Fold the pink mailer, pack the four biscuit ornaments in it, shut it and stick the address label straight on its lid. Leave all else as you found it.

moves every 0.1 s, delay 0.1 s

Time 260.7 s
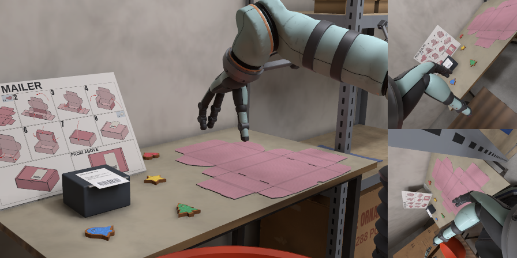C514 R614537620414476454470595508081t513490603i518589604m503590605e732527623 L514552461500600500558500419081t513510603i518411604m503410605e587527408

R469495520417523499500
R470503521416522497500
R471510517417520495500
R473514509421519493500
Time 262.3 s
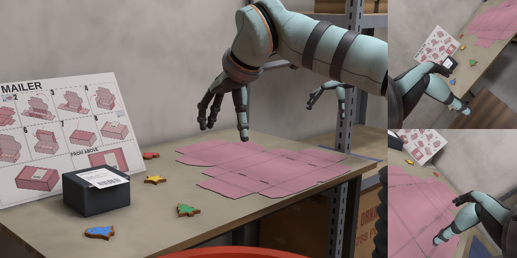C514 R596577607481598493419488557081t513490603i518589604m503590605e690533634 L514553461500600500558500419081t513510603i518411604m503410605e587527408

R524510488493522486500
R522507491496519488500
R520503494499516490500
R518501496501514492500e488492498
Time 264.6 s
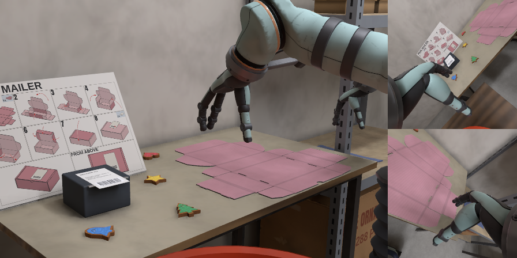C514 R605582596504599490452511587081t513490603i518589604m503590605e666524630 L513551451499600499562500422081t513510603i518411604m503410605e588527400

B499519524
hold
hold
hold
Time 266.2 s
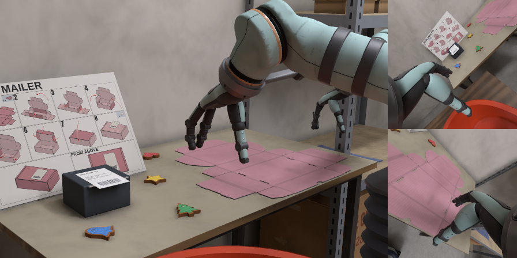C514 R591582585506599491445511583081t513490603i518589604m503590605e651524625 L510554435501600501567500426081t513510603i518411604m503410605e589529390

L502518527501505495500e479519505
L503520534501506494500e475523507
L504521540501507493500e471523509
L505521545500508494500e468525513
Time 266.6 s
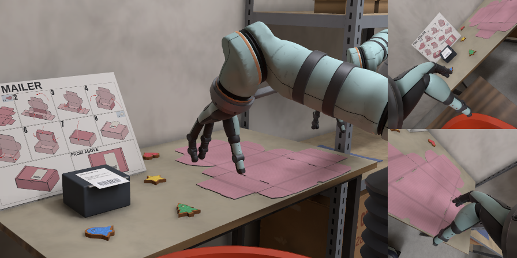C514 R591582585506599491446511583081t513490603i518589604m503590605e651524625 L511563447509600502562496422081t513510603i518411604m503410605e580537392

L507519549498509495500e464526517
L509515553497510497500e461523521
L510511555496510499500e458520525
L511507555495510501500e457517529
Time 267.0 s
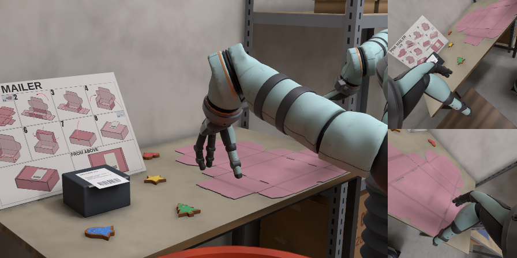C514 R591582585506599491446511583081t513490603i518589604m503590605e651524625 L513572469518598497550488414081t513510603i518411604m503410605e564548400

L512504555495508502500e457514533
L513500554497505502500e459512537
L514499554499502500500e462512539
L517498555502499496500e465511543
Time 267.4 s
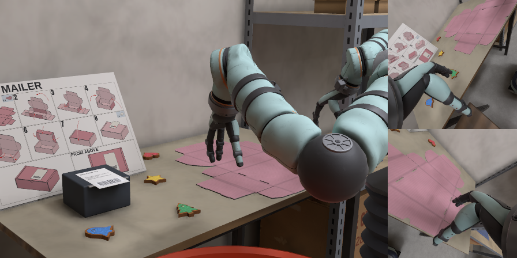C514 R591582585506599491446511583081t513490603i518589604m503590605e651524625 L518575493515598487540482410081t513510603i518411604m503410605e545553414

L520498557504496493500e468510546
L523496558504495491500e470508549
L526494557502495492500e471503552
L528492554501495493500e474496553
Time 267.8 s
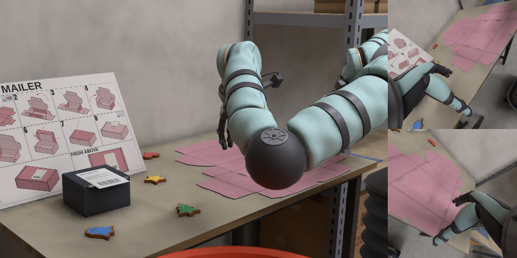C514 R591582585506599491446511583081t513490603i518589604m503590605e650524625 L526575518525596490542480411081t513510603i518411604m503410605e530556434

L530490550500495495500e477490552
L529489544499494498500e481483552
L527489538498494500500e484478548
L524489533498493502500e488474546
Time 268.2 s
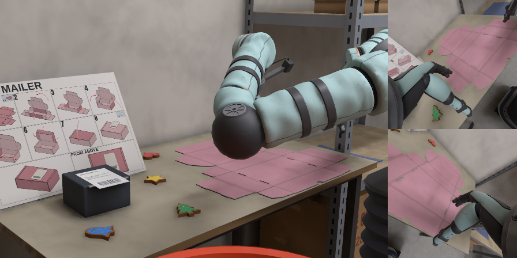C514 R591582585506599491446511583081t513490603i518589604m503590605e650523625 L536572538531594490547475415081t513510603i518411604m503410605e519550457

L521490529498492504500e490470540
L517490524498492505500e494468537
L513491520499492506500e497468532
L509491516499492508500e500469529
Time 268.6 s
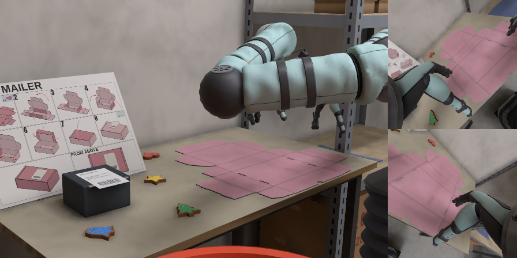C514 R591582585506599491446511583081t513490603i518589604m503590605e650523625 L546568553527596489558474423081t513510603i518411604m503410605e514537476

L505491512500492508500e502470524
L503491510501493507500e503472518
L501492508501493507500e503477515
L499492506501494507500e504479513
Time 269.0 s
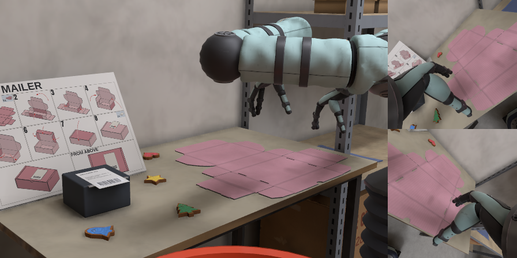C514 R591582585506599491446511583081t513490603i518589604m503590605e650523625 L548565560517598491570481431081t513510603i518411604m503410605e515523486

L499494504501495505500e504483510
L499495503501496504500e503488507
L500496501e502493504
L501497500500499501500
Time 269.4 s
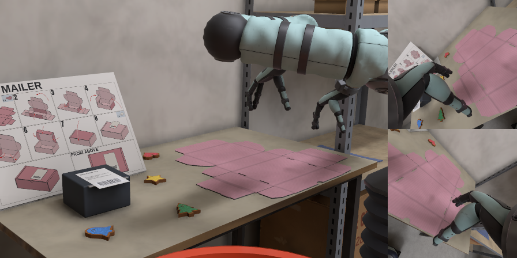C514 R591582585506599491445511583081t513490603i518589604m503590605e650523625 L547563562509599493577489437081t513510603i518411604m503410605e516515490

hold
hold
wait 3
L501498498
L501497498
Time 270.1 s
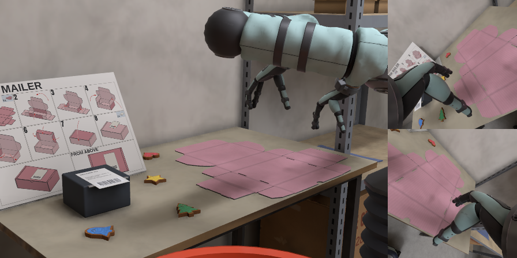C514 R591582585506599491445511583081t513490603i518589604m503590605e650523625 L547562562508599493577489438081t513510603i518411604m503410605e517513491

hold
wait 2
Lm500501500
Li498500500m500513500
Li497500500m500540488
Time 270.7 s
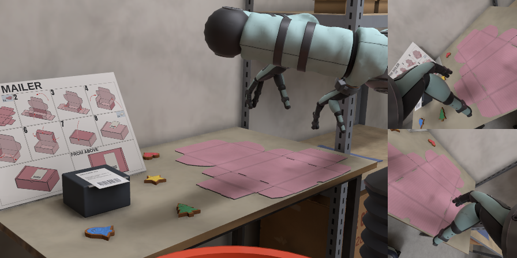C514 R591582585506599491445511583081t513490603i518589604m503590605e650523625 L547562562508599493577489438081t513510603i518411604m503411605e516513491

Li496500500m501546471
Li497500500m502535461
Lm502515470
Li499500500
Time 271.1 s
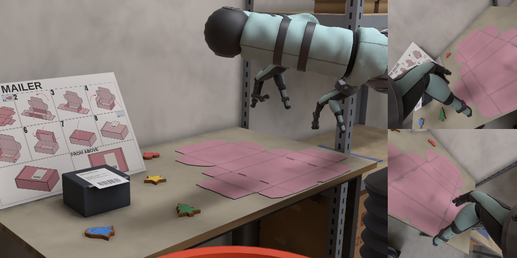C514 R591582585506599491445511583081t513490603i518589604m503590605e650523625 L547562562508599493577489438063t513510603i514411604m504459578e516513491

Lm500501495
Lm500500498
Rm500499500 Lm500500499
Ri498500500m500487500
Ri497500500m500460488
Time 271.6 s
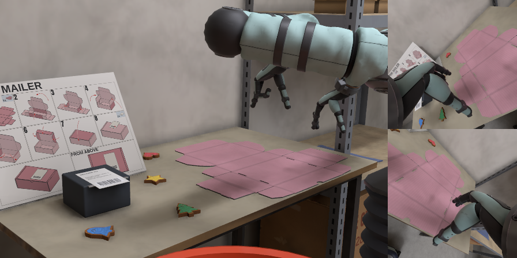C514 R591582585506599491445511583081t513490603i518589604m503589605e650523625 L547562562508599493577489438061t513511603i513411604m505463563e516513491

Ri496500500m501454471
Ri497500500m502465461
Rm502485470
hold
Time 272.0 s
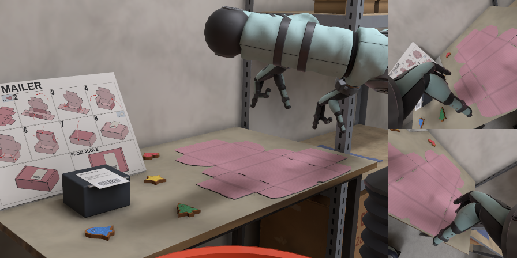C514 R591582585506599491445511583063t513490603i514589604m504541578e650523625 L547562562508599493577489438061t513511603i513411604m505463563e516513491

Rm500499494
hold
R500502506t500502501i500497501 L497505501t500497501i500503501
R499508519t500511503i500489503m500500498 L490515503t500487503i500512503m500500498
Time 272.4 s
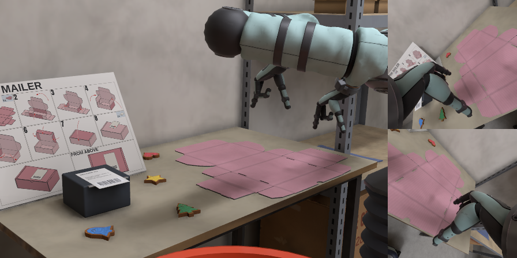C514 R591582585506599491445511583061t513489603i513588604m505537562e650523625 L547562562508599493577489438061t513511603i513411604m505463563e516513491

R498511527t500504501i500497501m500499500 L485522505t500496501i500504501m500500499
R498512530t500512502i500489502m500500499 L483524506t500487502i500512502
R499513530t500499499i500503499m500500501 L483523506t500501499i500499499m500500501
R499513529t500506501i500496501 L484523506t500496501i500505501
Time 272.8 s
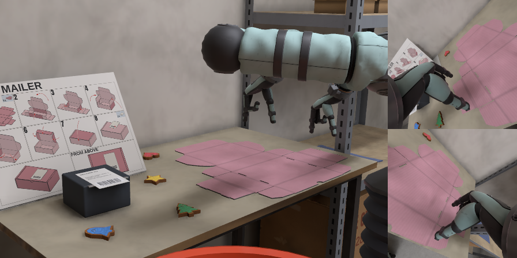C514 R590587596506599491446511583048t513497605i513580607m505536562e658529627 L541571564509599493577489438048t513502605i513420606m505463561e515521489

R498512528t500517501i500485501m500500498 L484523506t500486500i500514500m500500498
R498512529t500500498i500500497m500500501 L483524505t500501497i500499496m500500501
R498512529t500496495m500500501 L483524505t500503495i500497493m500500501
R498512529t500494493i500507493 L483523506501500501500t500503494i500495495m500500501
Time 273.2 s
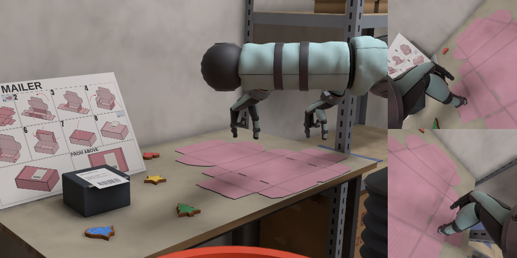C514 R589594611506599491446511583036t513506605i513572606m505537562e665534628 L532584568509599493577489438037t513495605i513428605m505463562e515529488

R498512529t499499493i499500493 L484523506t500490499i500509500m500500498
R499513529t499502494i499497494 L484524505t500501497i500500497m499500500
R499513529t500504493i500497494 L483524505t500500494i500500494m500500501
R498512529t500505498i500497500 L483523506t500503494m500500501
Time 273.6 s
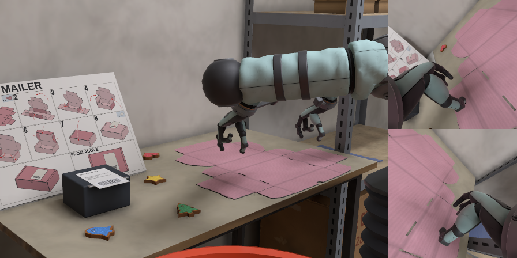C514 R588601625506599491446511583039t512504597i512574598m505537562e669537628 L524595571508599493577489438035t513494601i513429600m505463562e516537488

R498512529t501512498i501488498m500500498 L484523506t500499494i500501494
R498512529t500503497i500496495m501500500 L483523506t500497494i500503495
R498509521t501505500i501495499m500500499 L487517504t500496498i500502500
R500503509t501514497i502487497m500500498 L495507501t500488499i501511499m500500498
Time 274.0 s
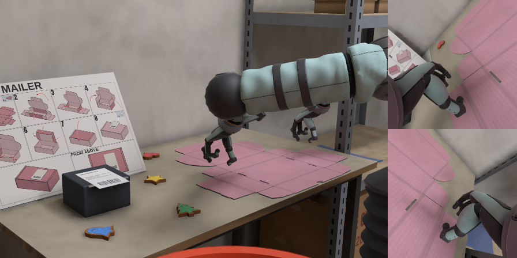C514 R587607638506599491446511583027t513512593i513566594m506537562e670540627 L516606574508599493577489438033t513492593i513430593m505463562e517543489

Rt500498498i500502498m500500501 Lt500498499i500500499m500501500
Rt500502497i500498496m500500501 Lt500493498i500506497m500500499
R500498499t499491498i498509498m500500502 Lt499504498i499496498m500500501
Ri499506499 Lt500504499
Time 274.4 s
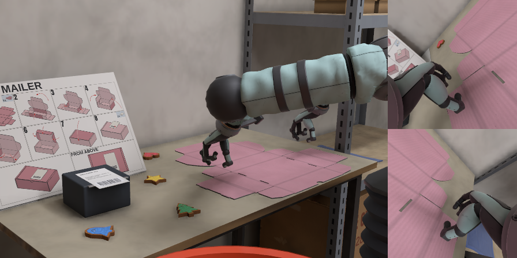C514 R587607639506599491445511583021t513516591i514563591m505537562e670541627 L516607574508599493577490438024t513486592i513435592m505464562e518545490

hold
Li500498500
Rt500499500
R500498498
R500498498
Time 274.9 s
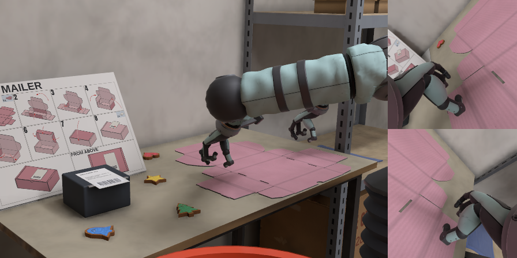C514 R586607639506599491445511583030t513510591i513569591m505537563e669541627 L516607574508599493577490438030t513490591i513431591m505464562e518545490

hold
hold
R500507498 L501508498
R500516497 L501516498
R500518497 L501518498
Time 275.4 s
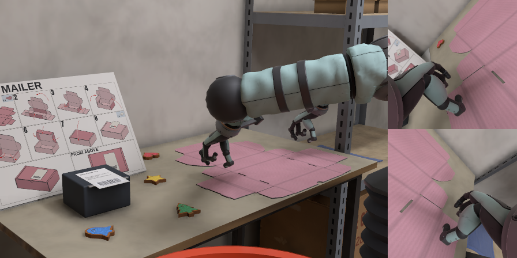C514 R586609639506599491446511583030t513510591i513569591m505537563e669542627 L516609574508599493577490438031t513490591i513431591m505464562e518545490

R500516498 L501515498
R500511497 L503512498
R501508496 L504508499
R501504494 L506503498
